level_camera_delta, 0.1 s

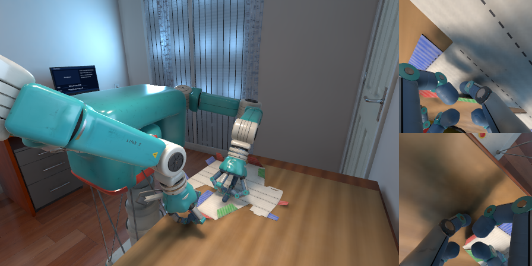R -44 399 431, 16 97 20, 60 -26 75, 5, tips 0 1 123, 19 0 91, 0 19 91, -19 0 91. L 66 400 514, -32 86 -39, 54 51 67, 5, tips 0 -1 123, 19 0 91, 0 -19 91, -19 0 91. Base. Camera 1220, -1 34 94, 100 3 0

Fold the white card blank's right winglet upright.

R503501504495500504501t500500500i501500500m500500500r500500500 L501508501501500500522t500521508i500500500m500500500r500500500 B500500500
